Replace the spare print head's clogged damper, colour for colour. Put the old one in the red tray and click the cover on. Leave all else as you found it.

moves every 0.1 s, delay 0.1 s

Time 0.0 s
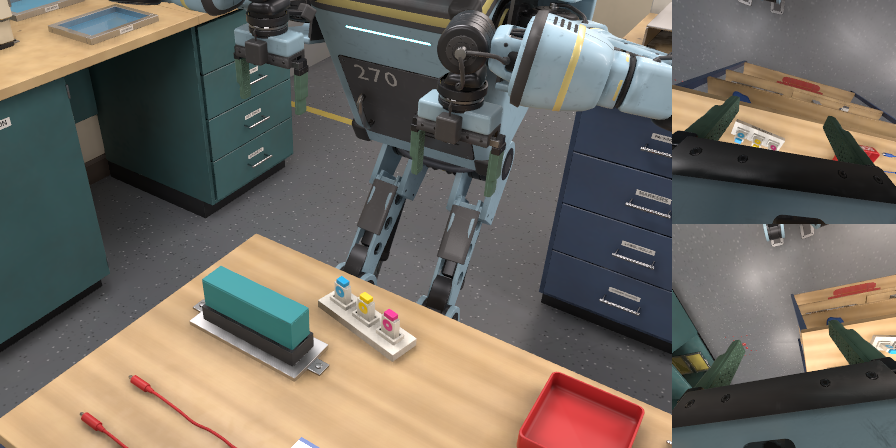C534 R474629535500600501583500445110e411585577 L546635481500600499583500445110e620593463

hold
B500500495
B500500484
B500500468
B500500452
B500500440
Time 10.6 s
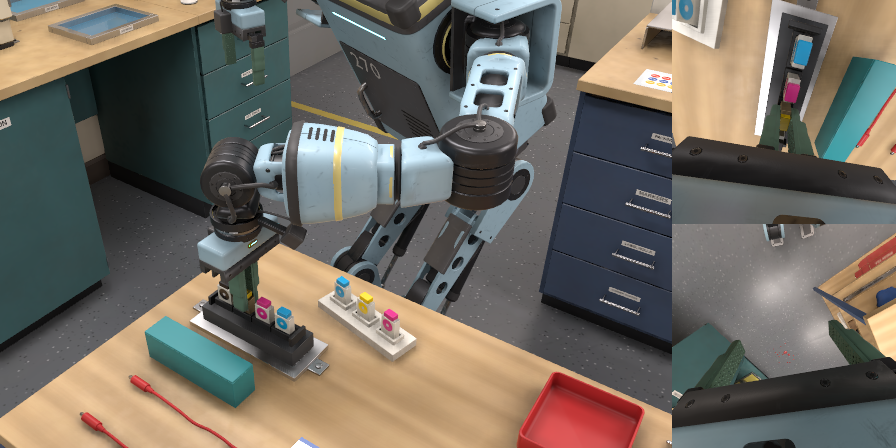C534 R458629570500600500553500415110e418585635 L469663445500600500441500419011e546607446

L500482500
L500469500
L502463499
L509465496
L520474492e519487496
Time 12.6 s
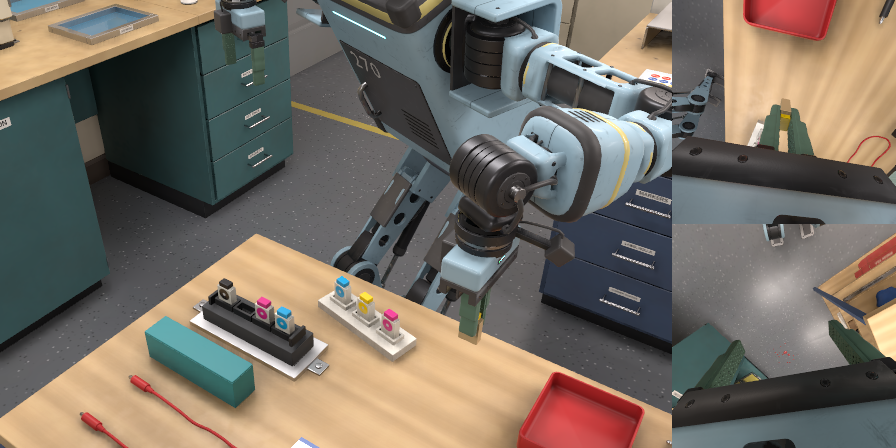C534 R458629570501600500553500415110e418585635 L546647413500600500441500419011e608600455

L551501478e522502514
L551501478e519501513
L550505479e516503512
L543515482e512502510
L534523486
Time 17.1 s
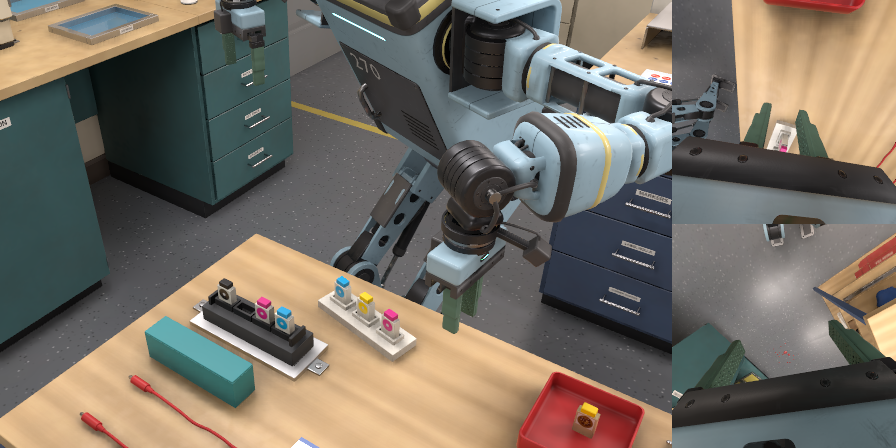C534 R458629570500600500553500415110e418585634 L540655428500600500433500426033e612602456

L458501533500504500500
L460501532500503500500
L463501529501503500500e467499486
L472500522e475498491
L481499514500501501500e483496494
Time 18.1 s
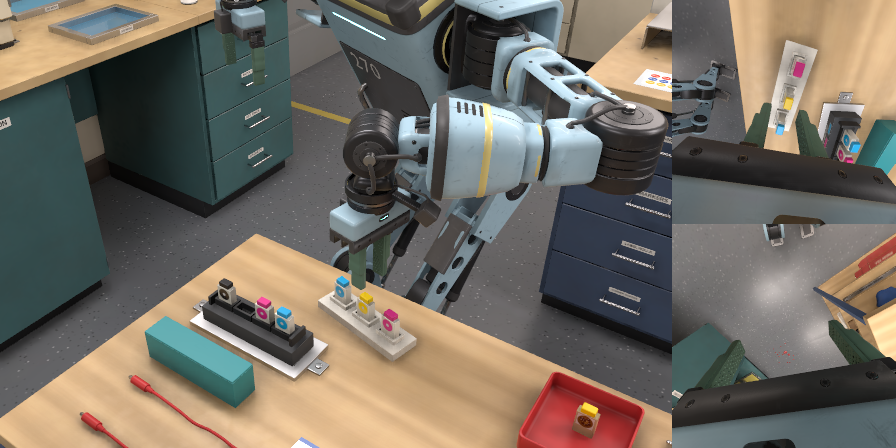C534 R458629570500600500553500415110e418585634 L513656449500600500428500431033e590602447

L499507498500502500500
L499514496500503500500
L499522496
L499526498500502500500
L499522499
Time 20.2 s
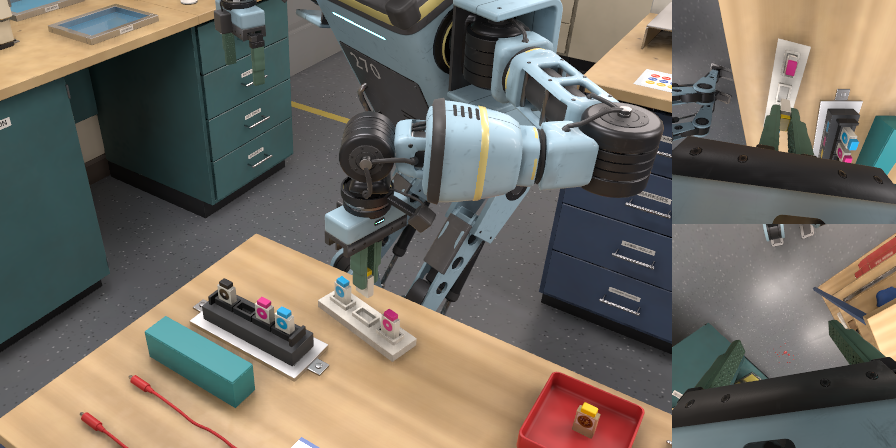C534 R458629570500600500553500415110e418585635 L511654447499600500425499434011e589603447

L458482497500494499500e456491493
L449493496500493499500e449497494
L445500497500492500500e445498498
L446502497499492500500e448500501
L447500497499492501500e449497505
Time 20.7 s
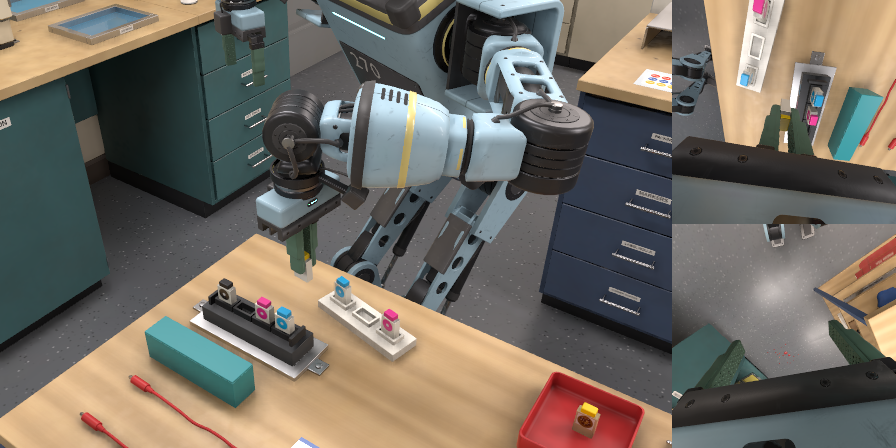C534 R458628570500600501553500415110e418585634 L487647446501600500434501425011e566600444

L453508497500492500500e453502507
L466513497
L483526499499498501500
L494526499
L499521500
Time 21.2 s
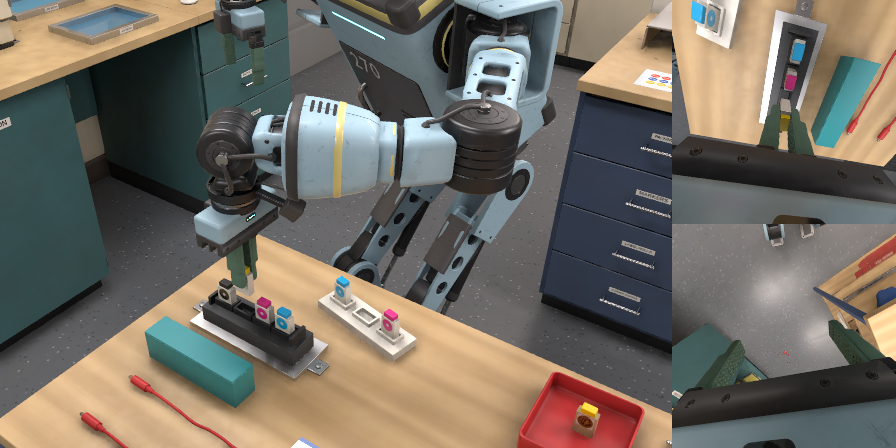C534 R458629570500600500553500415110e418585635 L469654445500600500441500419011e546601446

L500512500
hold
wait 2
L501501500
L501504500
L500505500
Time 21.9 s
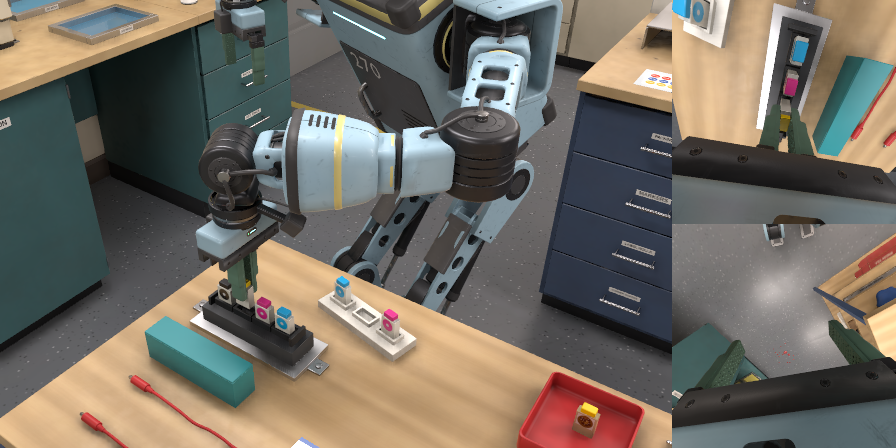C534 R458629570500600500553500415110e418585635 L469659445500600500441500419011e546604446

L500505500
L500504500
L500504500
L500503500
L500504500
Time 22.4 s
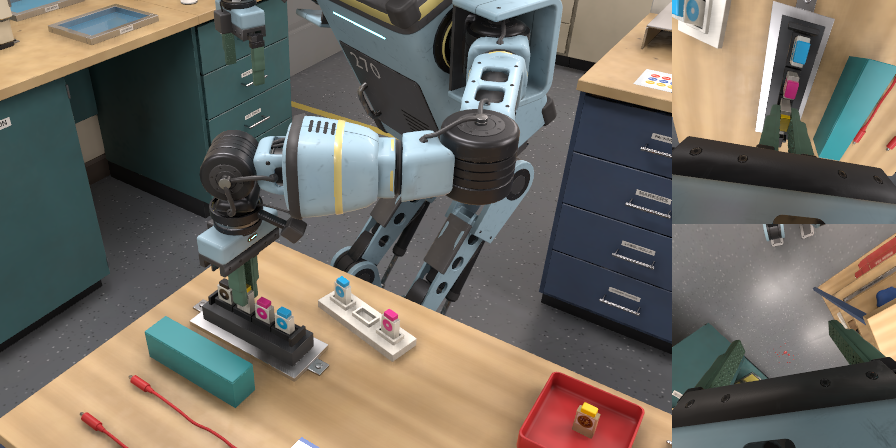C534 R458629570500600500553500415110e418585635 L469661445500600500441500419011e546605446

L500504500
L500504500
L500504500
L500505500
L500505500
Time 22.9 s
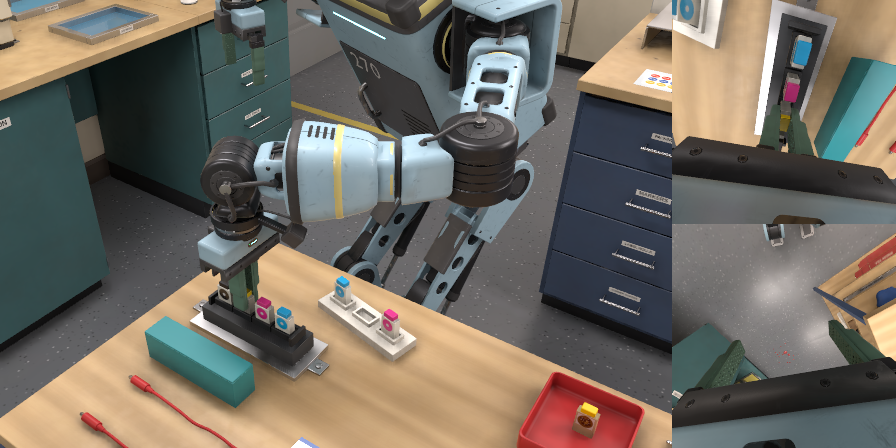C534 R458629570500600500553500415110e418585635 L469663445500600500441500419011e546606446

hold
hold
L499501500
hold
hold
hold
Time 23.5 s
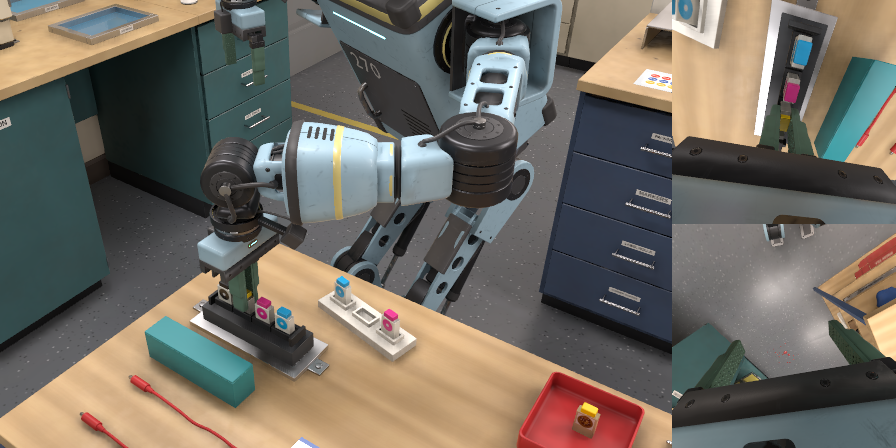C534 R458629570500600500553500415110e418585635 L469663445500600500441500419011e546606446

L500500500
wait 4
L500500500500500500522
hold
hold
hold
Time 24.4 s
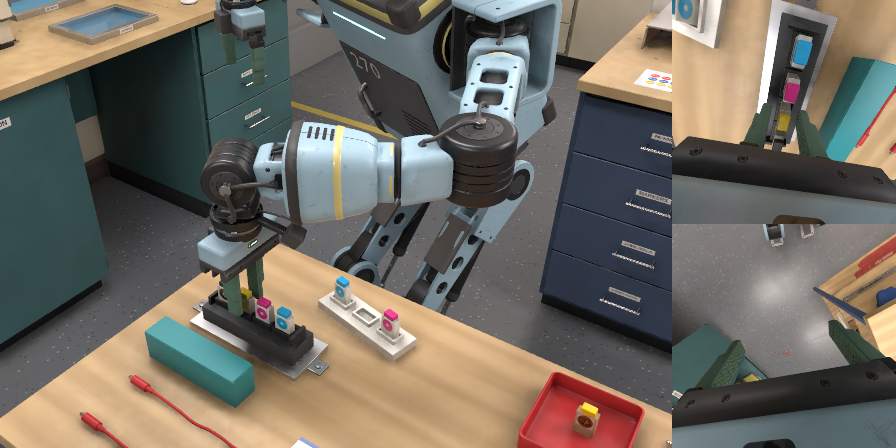C534 R458629570500600500553500415110e418585635 L469663445500600500441500419033e546606446

L500497500
L500492500
L500484499
L499475498
L495474492500500500535
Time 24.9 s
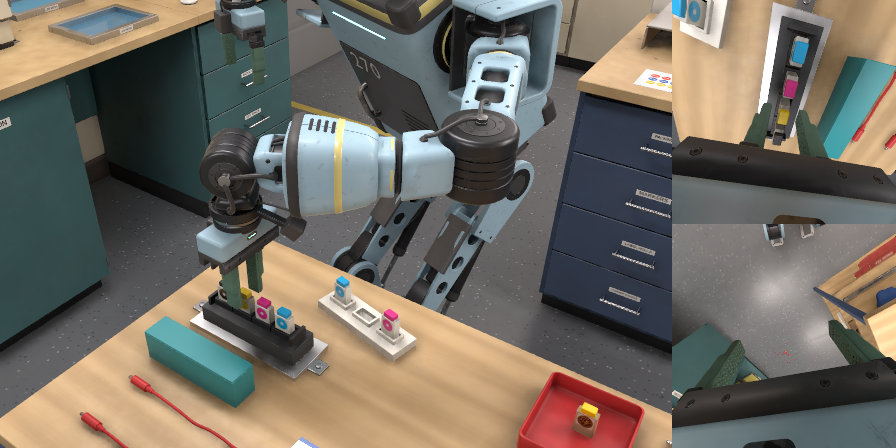C534 R458629570500600500553500415110e418585635 L469659444500600500441500419033e546605446

L488482483
L482492473
L477498465
L476503464
L479508468
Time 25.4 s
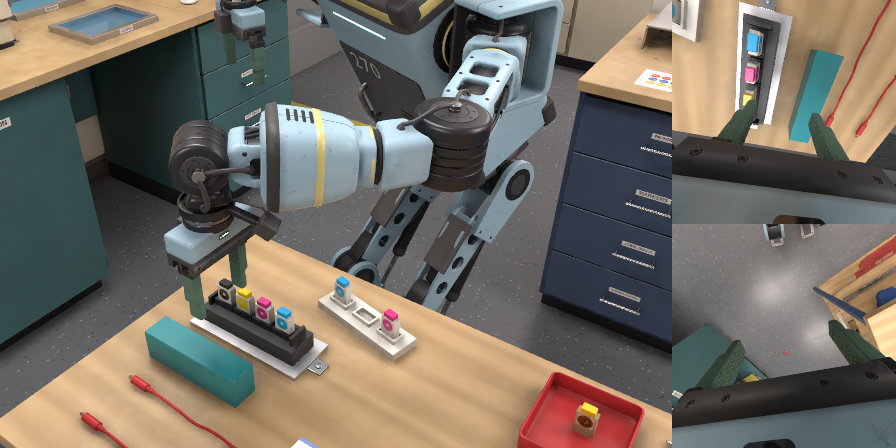C534 R458629570500600500553500415110e418585635 L460652432500600500441500419068e537602449

L485512477
L492513487
L497511495
hold
L500502500500500500500
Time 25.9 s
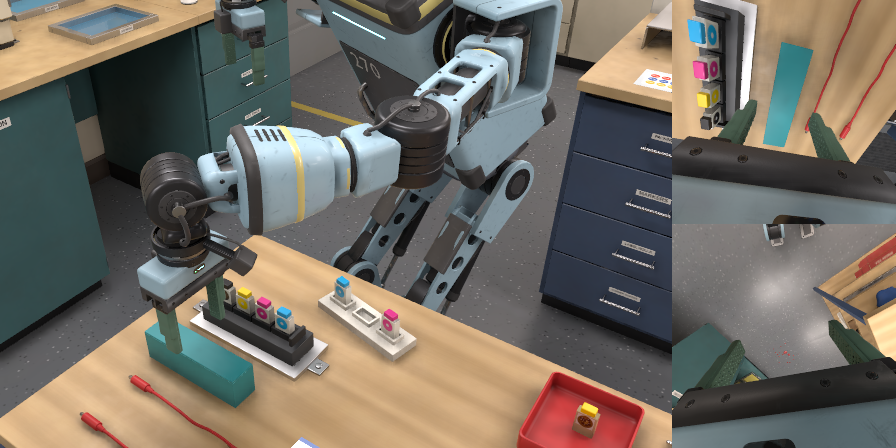C534 R458629570500600500553500415110e418585634 L455657423500600500441500419068e526604454

L500500500
hold
hold
L499508501
L498518502e499505501
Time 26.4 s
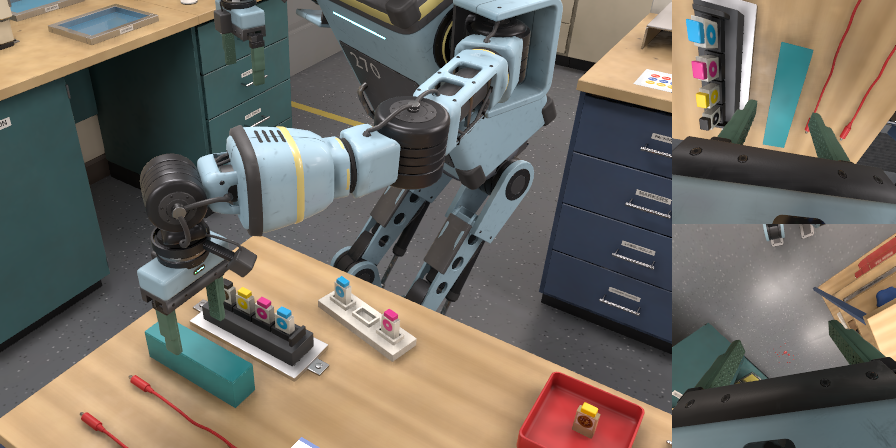C534 R458629570500600500553500415110e418585635 L455657423500600500441500419068e526604454

L498528502
L499530500
L500527500
L500520500
L500510500
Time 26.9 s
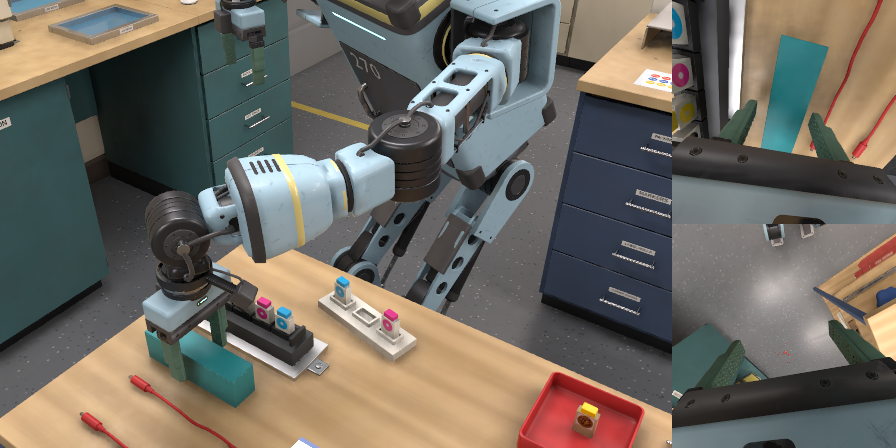C534 R458629570500600500553500415110e418585635 L454671424500600500441500419068e524610455

L500503500
hold
L500500500500500500460
L500500500500500500460
L500500500500500500460
L500500500500500500460
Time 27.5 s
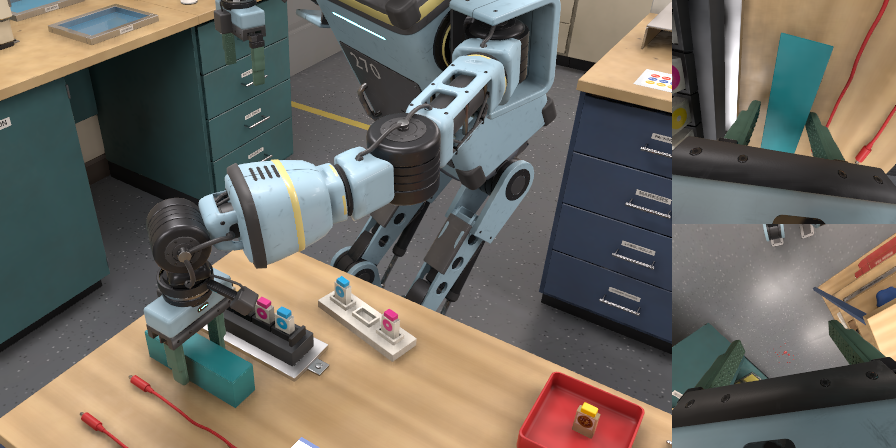C534 R458629570500600500553500415110e418585635 L454673424500600500441500419053e524611456

L500500500500500500460
hold
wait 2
L500491500
L500480500
L500465500
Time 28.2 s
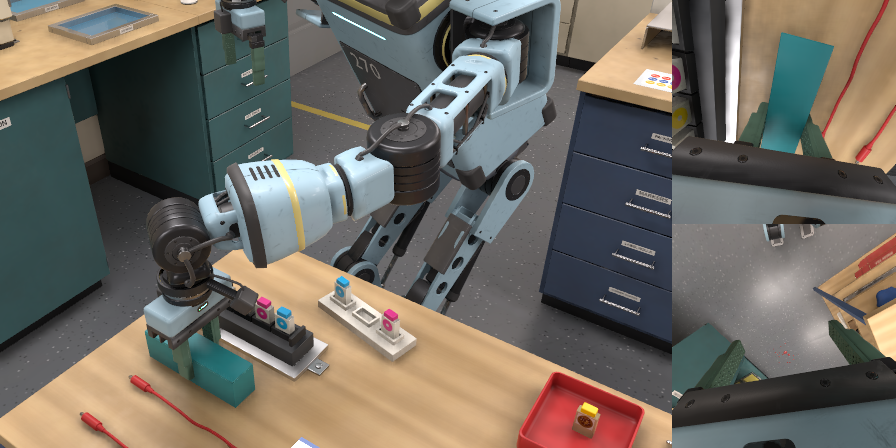C534 R458629570501600500553500415110e418585635 L454672424500600500441500419040e524611456

L501456501
L504452505e510475495
L510457510
L519471518
L527486527
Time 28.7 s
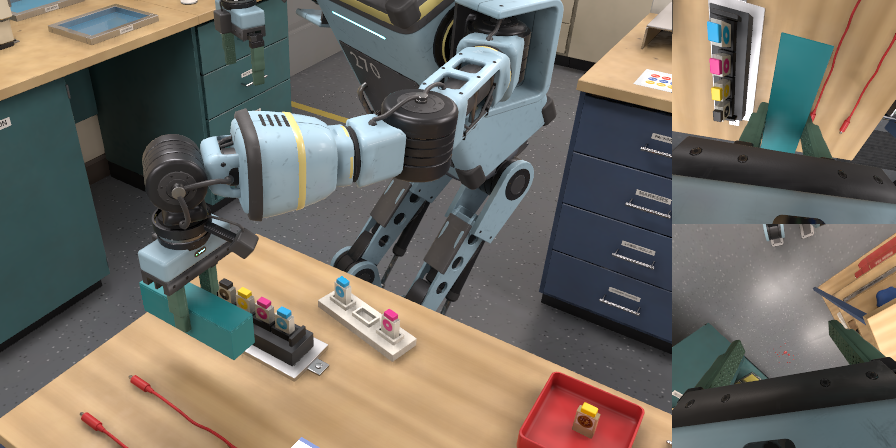C534 R458629570501600500553500415110e418585635 L456650426500600500441500419040e529600453

L531497531
L532503531e538503488
L525515524e528505492
L514526514e516509496
L506530506e506512498
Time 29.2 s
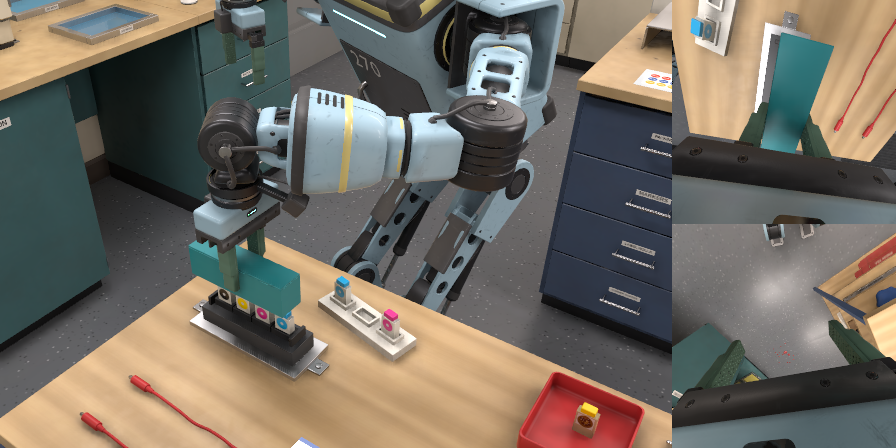C534 R458628570500600500553500415110e418584635 L471649440499600499441499419040e548600446

L501522502e502508499
L500513501
L500504500
hold
hold
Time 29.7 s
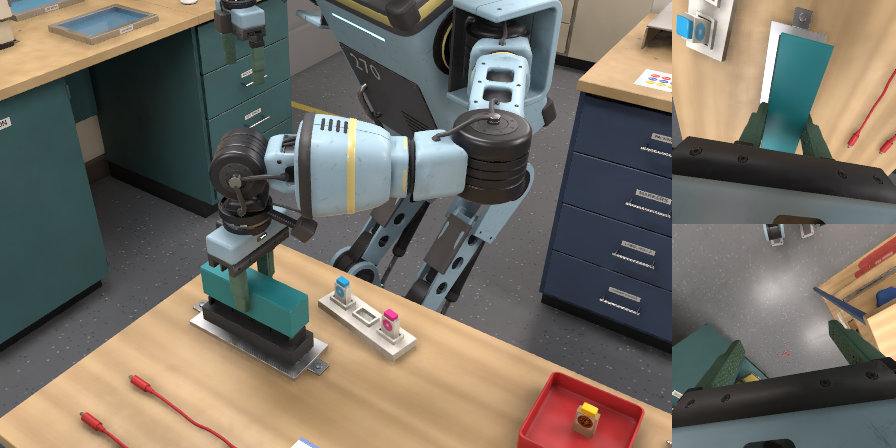C534 R458628570500600500553500415110e418585634 L472659442500600500441500419040e550604445

hold
L499501500
L499503500
L500505500
L500505500
L500505501
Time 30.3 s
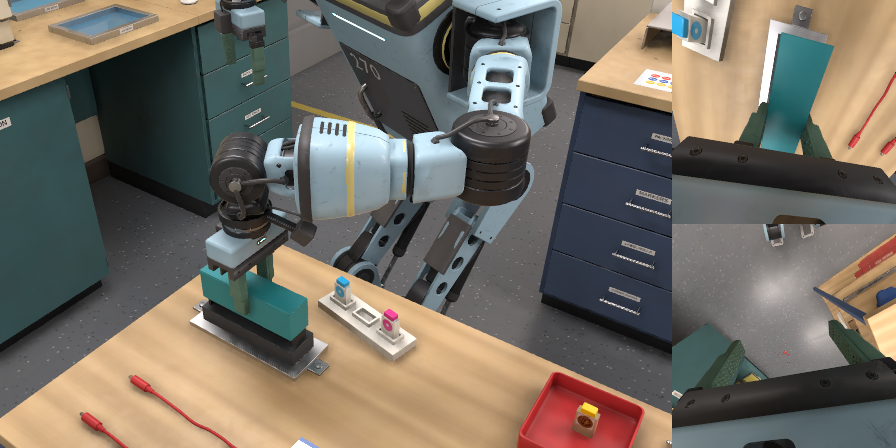C534 R458629570500600500553500415110e418585634 L472660442500600500441500419040e549605445

L500505501
L500506500
L500507500
L500505500
L500505500
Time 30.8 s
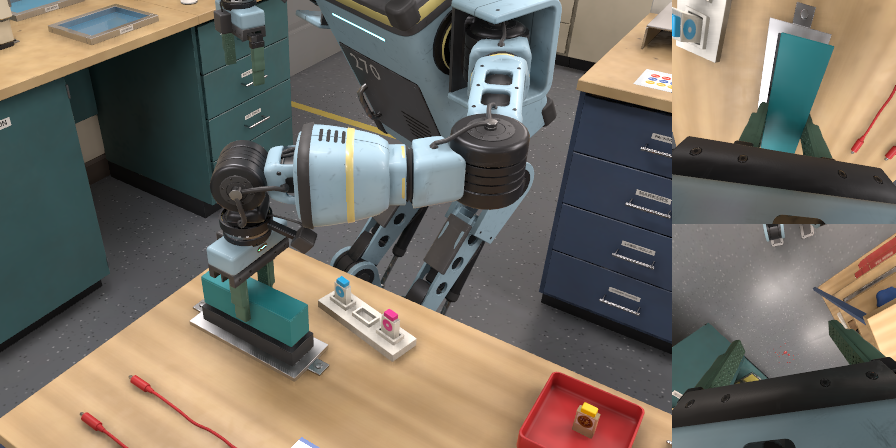C534 R458629570501600500553500415110e418585634 L472663442500600500441500419040e549606445

L500505500
L500506500
L500508500
L500510500
L500512500
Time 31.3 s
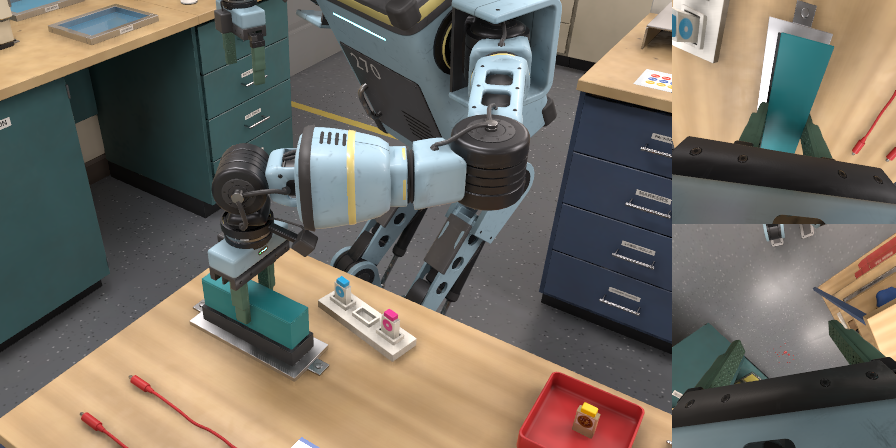C534 R458629570500600500553500415110e418585634 L472664442500600500441500419040e549607445

L499513500
hold
hold
L500509500
L499505500
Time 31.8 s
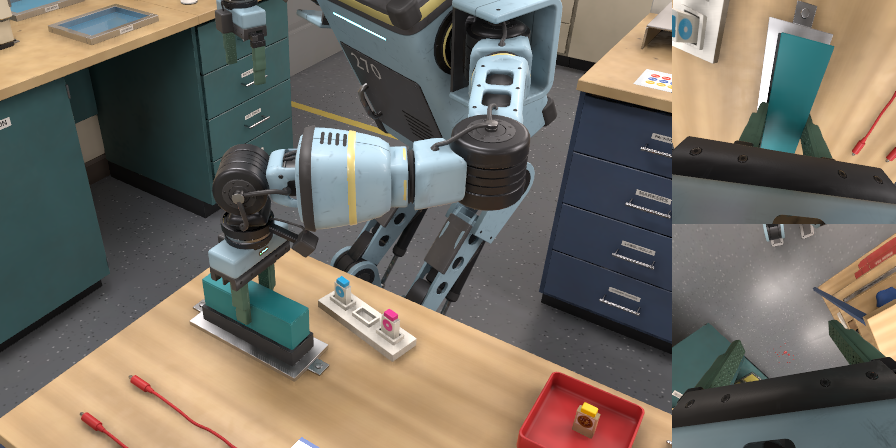C534 R459629571500600500553500415110e418585634 L472664442500600500441500419040e549607445

L499501500
L499498500
hold
hold
hold
L500500500500500500500
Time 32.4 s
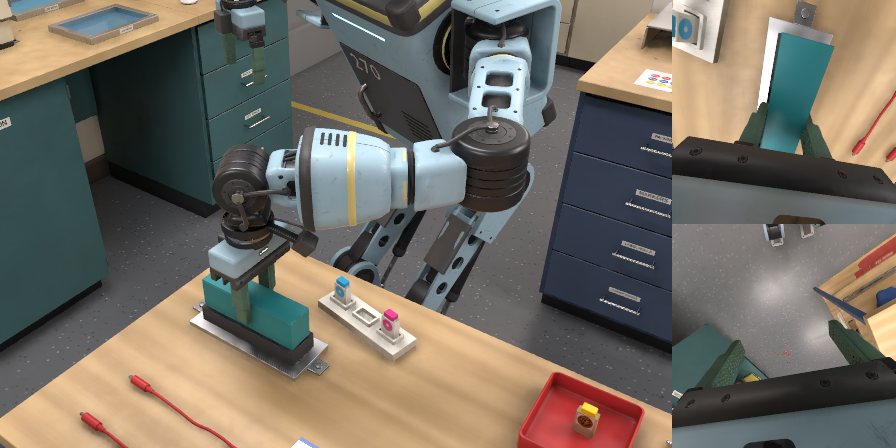C534 R458629570500600500553500415110e418585634 L472664442500600500441500419040e550607445

hold
hold
hold
L500500500500500500529
hold
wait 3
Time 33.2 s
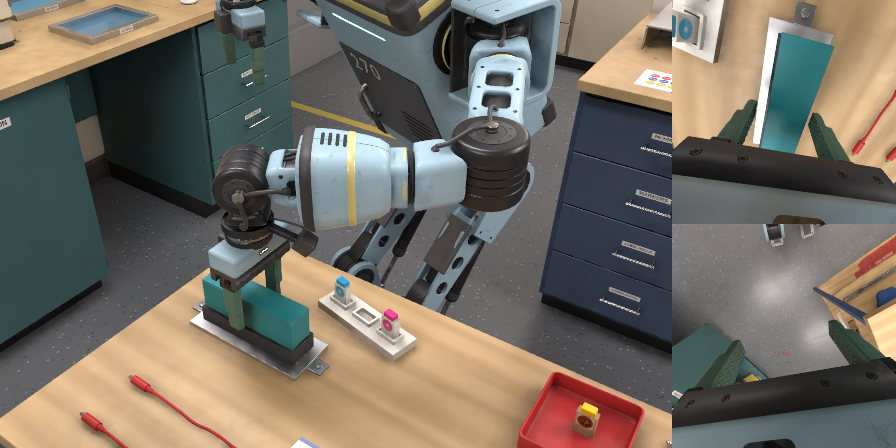C534 R458629570500600500553500415110e418585634 L472664442500600500441500419069e550607445

hold
L500497500
L500489500
L499478500
L499468500
L500460503
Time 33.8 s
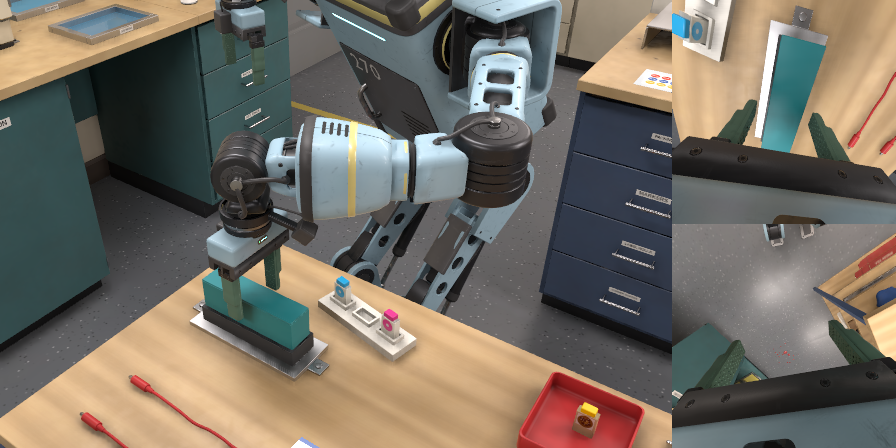C534 R458629570500600500553500415110e418585634 L472658442500600500441500419069e550605445

L504456508
L507458514e503481500
L511465521
L512474522
L509485518
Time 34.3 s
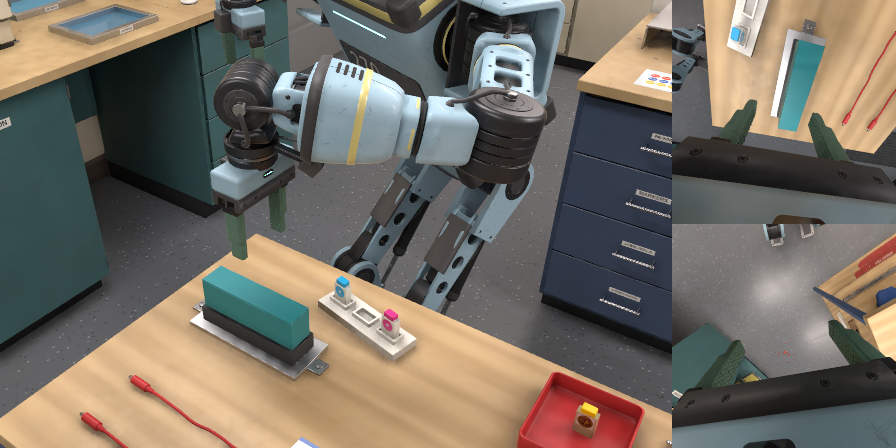C534 R458629570501600501553500415110e418584635 L476637449499600500441499419069e552597445

L505491511
L502497505
hold
L500500500
hold
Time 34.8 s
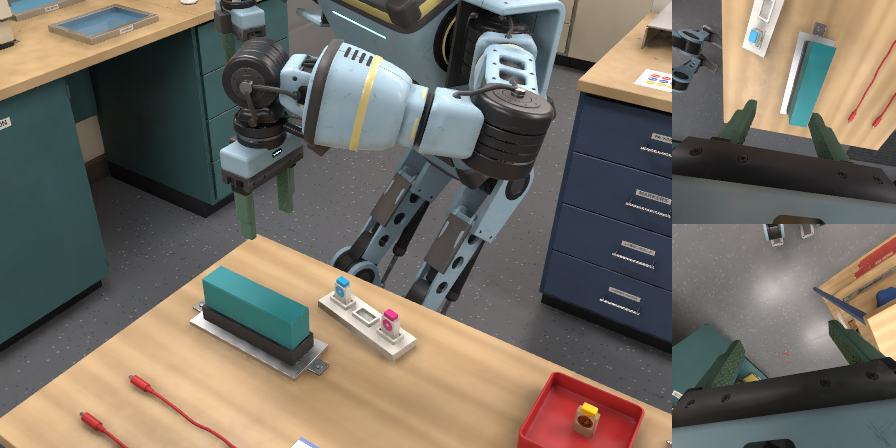C534 R458629570501600500553500415110e418585635 L478634453500600500441500419069e553595445

hold
hold
hold
hold
hold
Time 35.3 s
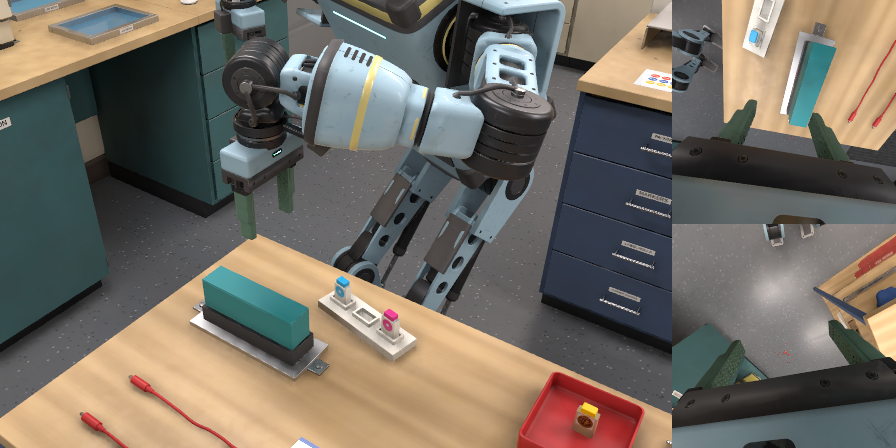C534 R458629570500600500553500415110e418585635 L478634453500600500441500419069e553595445

done
